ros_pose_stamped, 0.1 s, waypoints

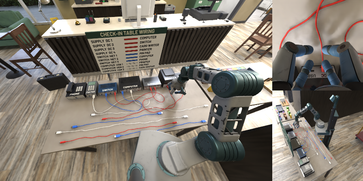R 567 -6 57, 13 5 -99, 38 92 10, 37, tips 0 -28 158, 28 0 157, 0 28 157, -28 0 157. Base. Head 16 54. Camera 10 183 722, 57 16 -81, 28 -96 0
pose: {position: {x: 0.5668, y: -0.0060, z: 0.0567}, orientation: {x: 0.196, y: 0.978, z: 0.038, w: 0.057}}
gripper: {position: 0.0371}
thumb: {thumb_x: 0.0000, thumb_y: -0.0278, thumb_z: 0.1575}
index: {index_x: 0.0279, index_y: 0.0000, index_z: 0.1574}
middle: {middle_x: 0.0000, middle_y: 0.0283, middle_z: 0.1572}
ring: {ring_x: -0.0281, ring_y: 0.0000, ring_z: 0.1574}
base: {forward: 0.0000, left: 0.0000, turn_left: 0.000}
head: {pan: 0.279, tilt: 0.941}

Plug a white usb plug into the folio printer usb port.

pose: {position: {x: 0.5517, y: -0.0450, z: 0.0606}, orientation: {x: 0.298, y: 0.953, z: 0.026, w: 0.049}}
gripper: {position: 0.0372}
thumb: {thumb_x: 0.0000, thumb_y: -0.0279, thumb_z: 0.1575}
index: {index_x: 0.0280, index_y: 0.0000, index_z: 0.1574}
middle: {middle_x: 0.0000, middle_y: 0.0285, middle_z: 0.1570}
ring: {ring_x: -0.0284, ring_y: 0.0000, ring_z: 0.1575}
head: {pan: 0.271, tilt: 0.941}
